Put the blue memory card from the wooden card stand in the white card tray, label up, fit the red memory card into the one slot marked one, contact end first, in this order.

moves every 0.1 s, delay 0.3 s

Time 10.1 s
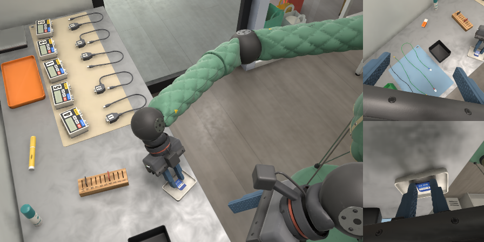C552 R496722368534589470567500574023e555690483 L513633300432573507542530585110e645639227

hold
R502492501
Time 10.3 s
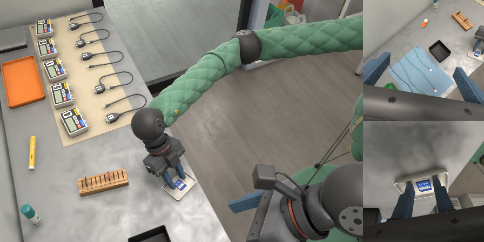C552 R495722368534589470567499574031e555690482 L513633300432573507542530586110e645639227

R501484501500499501500
R499474502501498505500
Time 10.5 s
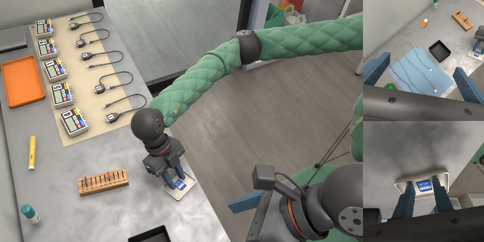C552 R495722368534589470567499574031e555690482 L513633300432573507542530586110e645639227

R497466503502496508500
R494462505502493512500
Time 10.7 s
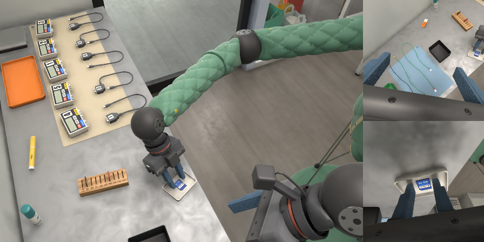C552 R495719368534589470566500575031e555688483 L513633300432573507542530585110e645639227

R490466505503492515503
R487478505503492516500
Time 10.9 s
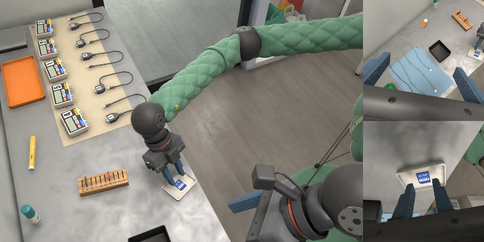C552 R495712369530591472564502577031e554683483 L513633300432573507542530585110e645639227

R485489504504491516503
R483496505504491517500
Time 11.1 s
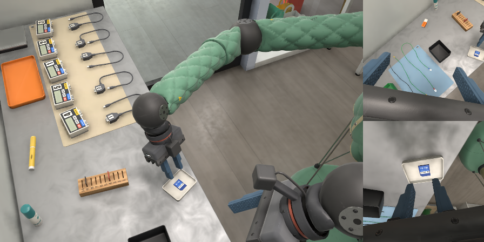C552 R492705370521595476559507580032e554676484 L513633300432573507542530585110e645639227

R483495504503491517500
R484495504503491517500
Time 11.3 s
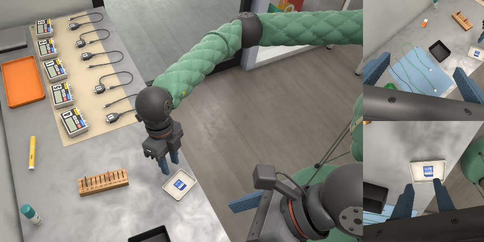C552 R489703370512597480553511584035e553672485 L513633300432573507542530586110e645639227

R484495504504491517503
R483494503504491517500
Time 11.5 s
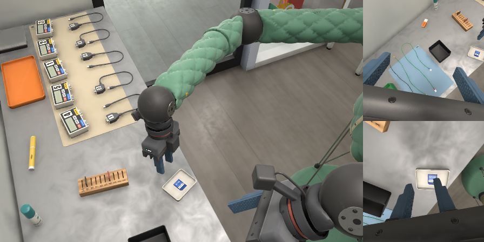C552 R485703371501599483545515588035e553669486 L513633300432573507542530586110e645639227

R483495503503491517500
R483494503503491517500
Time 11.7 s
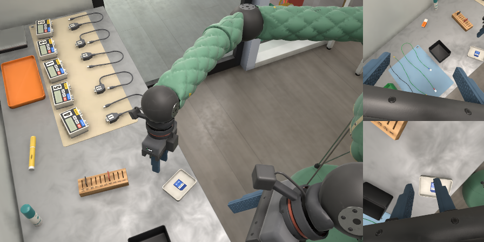C552 R481702372489598485537517591038e553666487 L513633300432573507542530585110e645639227

R484494503503492516503
R484494503503492516500e500498501
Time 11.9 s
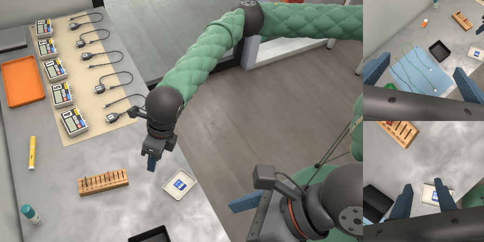C552 R477701372478597487528519594038e553663488 L513633300432573507542530586110e645639227

R484494503504491517500e500499502 Le497500500
R484493503504491517500
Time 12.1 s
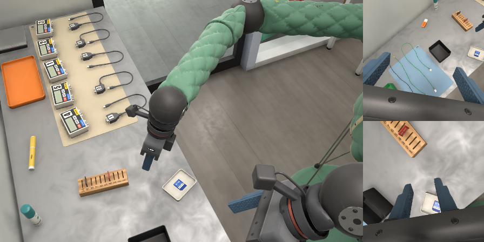C552 R473700373468594488520519596041e554661490 L513633300432573507542530585110e645639227

R485493502503491517504
R485492502503491517500
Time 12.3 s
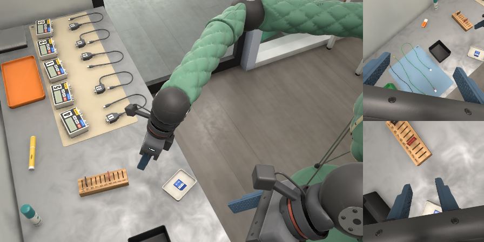C552 R470699374457590488511518598041e554660491 L513633300432573507542530585110e646638227

R484494502503491517500
R484495502503491516500
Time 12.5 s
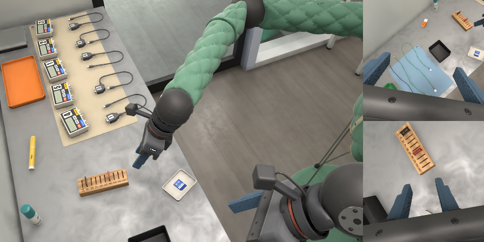C552 R465698374445582487500516599045e554659493 L513633300432573507542530586110e645639227

R485498501503492515500
R486505499503493514500
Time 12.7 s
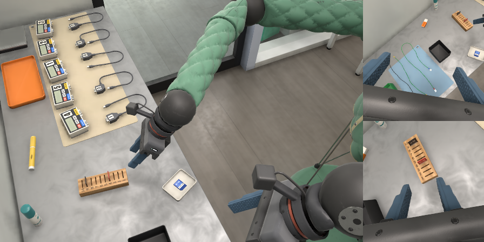C552 R462697374438577485494514599045e554658495 L513633300432573507542530585110e645639227

R486511497503493514500
R487515496502494512500
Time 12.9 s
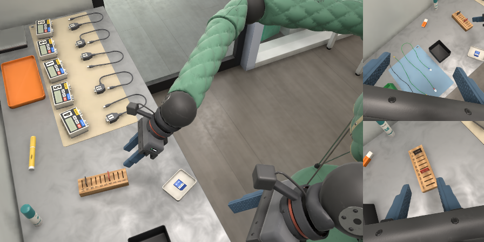C552 R459697375431571483486510599045e555658497 L513633300432573507542530585110e645639227

R489515497502495510500
R491514497502495508500
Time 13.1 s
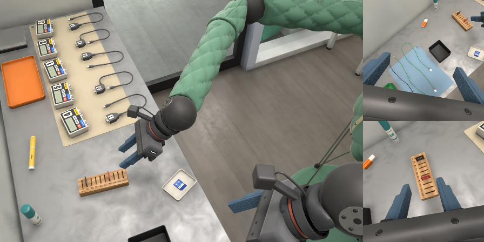C552 R455700374425564481480506598045e555660497 L513633300432573507542530585110e645639227

R493510498501496506500
R496505499
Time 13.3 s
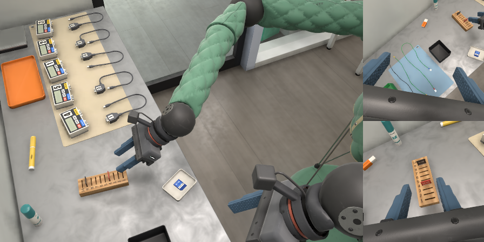C552 R453704373422558479476502597045e555663497 L513633300432573507542530586110e645639227

hold
hold
